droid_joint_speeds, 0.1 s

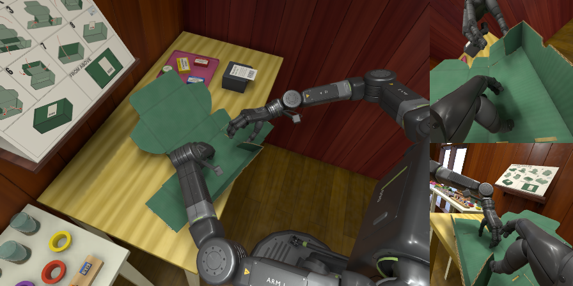R joints 58 57 -75 100 -48 15 132, 502 -119 101, 15 60 -78, 66 53 54, 64, tips 15 7 125, 23 86 125, 6 87 125, -10 40 66, -21 39 60. L joints 65 15 -66 58 86 -61 -51, 568 9 17, 4 0 -100, -15 99 -1, 68, tips 16 -4 124, 23 -88 125, 6 -86 125, -10 -40 64, -21 -40 58. Torso joints 287. Base. Camera 276 413 852, 31 -50 -81, -82 -57 4

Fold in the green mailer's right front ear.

[0.36, -0.10, -0.58, 0.17, -0.23, -0.24, 0.35, 0.35, 0.000, 0.000, 0.000, 0.000, 0.000, 0.000, 0.000, 0.000, 0.000, 0.000, 0.000, 0.000, 0.000, 0.000, 0.000, 0.00, 0.00, 0.00, 0.00, 0.00, 0.00, 0.00, 0.45, 0.000, 0.000, 0.000, 0.000, 0.000, 0.000, 0.000, 0.000, 0.000, 0.000, 0.000, 0.000, 0.000, 0.000, 0.000, 0.000, 0.000, 0.000, 0.00]
